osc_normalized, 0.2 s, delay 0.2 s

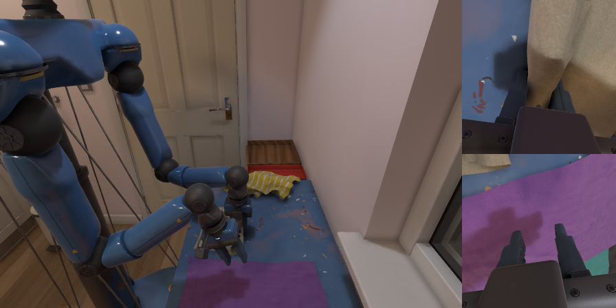R 454 -158 915, 37 -4 -93, 92 -9 37, 40. L 456 33 836, 0 0 -100, -100 9 0, 30. Base. Camera 494 -612 1504, -7 87 -48, 100 6 -5

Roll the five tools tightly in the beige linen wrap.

[0.000, 0.000, 0.000, 0.000, 0.000, 0.000, 0.14, 0.000, 0.000, 0.000, 0.000, 0.000, 0.000, 0.38, 0.000, 0.000, 0.000]
